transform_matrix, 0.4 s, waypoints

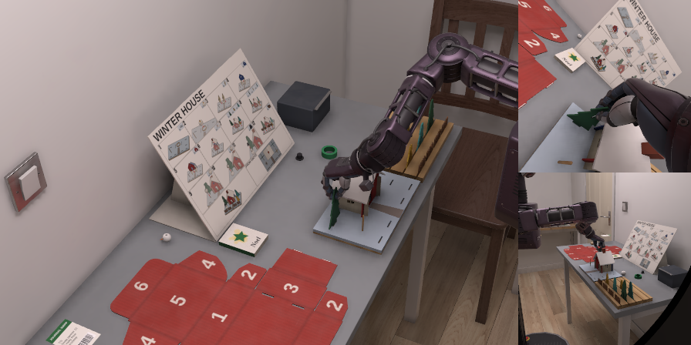R 459 147 108, 10 -4 -99, 96 28 9, 0, tips 12 35 104, 20 46 105, 5 46 105, -8 36 47, -18 35 42. Base. Camera -381 1155 1242, 57 -53 -63, -71 -71 -5
matrix: -0.278 0.955 0.101 0.459 0.958 0.283 -0.038 0.147 -0.065 0.086 -0.994 0.108; gripper: 0.000; thumb: 0.012 0.035 0.104; index: 0.020 0.046 0.105; middle: 0.005 0.046 0.105; ring: -0.008 0.036 0.047; little: -0.018 0.035 0.042
base: 0.000 0.000 0.000

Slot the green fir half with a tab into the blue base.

matrix: -0.278 0.955 0.102 0.459 0.958 0.283 -0.037 0.147 -0.065 0.087 -0.994 0.102; thumb: 0.014 0.046 0.100; index: 0.018 0.039 0.102; middle: 0.005 0.041 0.102; little: -0.018 0.034 0.043
